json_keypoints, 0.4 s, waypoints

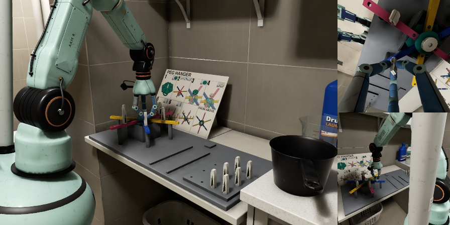R 392 107 145, 0 0 -100, 100 -2 0, 13, tips 0 -15 146, 12 7 146, -14 7 146. Base. Camera -288 -783 479, 65 71 -28, 73 -68 -2
{"arm": {"points": [392.2, 107.6, 264.7, 375.4, 107.9, 144.7, 408.5, 107.1, 144.6], "thumb": [0.0, -15.0, 146.2], "index": [11.6, 6.7, 145.9], "middle": [-13.6, 6.9, 146.2]}, "base": [0.0, 0.0, 0.000]}

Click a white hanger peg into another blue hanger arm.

{"arm": {"points": [392.5, 107.1, 264.1, 355.6, 108.0, 144.3, 428.3, 106.7, 143.9], "thumb": [0.0, -34.2, 146.4], "index": [29.2, 16.8, 145.9], "middle": [-29.2, 16.8, 146.1]}, "base": [-0.9, -0.1, 0.000]}
